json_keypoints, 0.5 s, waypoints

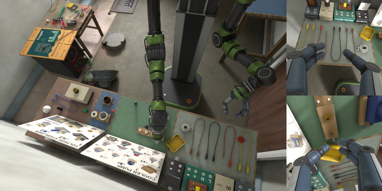R 684 -5 899, -12 13 -98, -99 8 13, 18, tips 0 -18 145, 12 17 147, -12 17 147. L 476 331 1029, 71 0 -70, 0 -100 0, 40, tips 0 29 145, 12 -28 146, -12 -28 146. Base. Camera 840 57 1912, -34 -23 -91, -32 94 -12
{"right": {"points": [698.3, -20.5, 1017.2, 703.3, -6.1, 896.7, 665.5, -3.0, 901.5], "thumb": [0.0, -18.2, 145.3], "index": [11.5, 17.2, 147.0], "middle": [-11.5, 17.1, 147.0]}, "left": {"points": [391.2, 331.4, 1113.2, 476.3, 301.7, 1028.6, 476.4, 361.2, 1028.6], "thumb": [0.0, 28.6, 145.4], "index": [11.5, -28.1, 146.3], "middle": [-11.5, -28.1, 146.3]}, "base": [0.0, 0.0, 0.000]}

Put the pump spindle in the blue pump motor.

{"right": {"points": [696.2, -21.5, 1000.0, 701.4, -6.8, 879.6, 665.1, -3.8, 884.0], "thumb": [0.0, -16.2, 145.3], "index": [11.5, 14.6, 146.5], "middle": [-11.5, 14.6, 146.5]}, "left": {"points": [391.9, 330.3, 1113.1, 477.0, 300.6, 1028.5, 477.0, 360.3, 1028.6], "thumb": [0.0, 28.9, 145.4], "index": [11.5, -28.4, 146.3], "middle": [-11.5, -28.4, 146.3]}, "base": [0.0, -0.2, 0.000]}
